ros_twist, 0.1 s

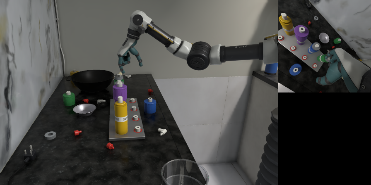R 411 -681 206, -32 6 -95, 90 -30 -32, 51, tips 15 1 124, 15 91 125, 6 43 74, -10 41 65, -21 39 59. Base. Camera 904 256 503, -46 -81 -37, -87 50 0

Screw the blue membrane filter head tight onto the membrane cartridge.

twist: {linear: {x: -0.042, y: 0.062, z: -0.026}, angular: {x: 0.23, y: -0.03, z: 1.18}}
gripper: {position: 0.050}
thumb: {thumb_x: 0.000, thumb_y: 0.000, thumb_z: 0.000}
index: {index_x: 0.000, index_y: 0.000, index_z: 0.000}
middle: {middle_x: 0.000, middle_y: 0.000, middle_z: 0.000}
ring: {ring_x: 0.000, ring_y: 0.000, ring_z: 0.000}
little: {little_x: 0.000, little_y: 0.000, little_z: 0.000}
cmd_vel: {linear: {x: 0.000, y: 0.000}, angular: {z: 0.00}}
